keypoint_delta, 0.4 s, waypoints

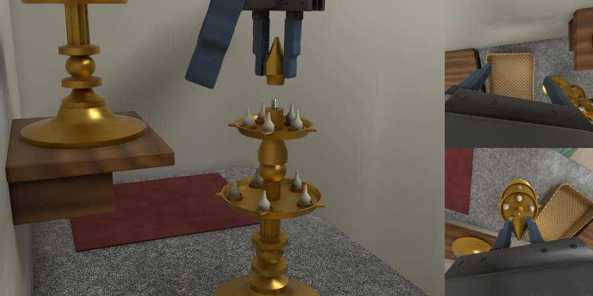R 71 81 677, 0 100 0, 82 0 -58, 31. L -13 50 410, -33 93 -13, -2 13 99, 110. Base. Camera 1205, 0 27 96, 100 0 0

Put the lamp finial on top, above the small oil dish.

R500512500508501495492501506 L500500500500500500500500500 B500500500
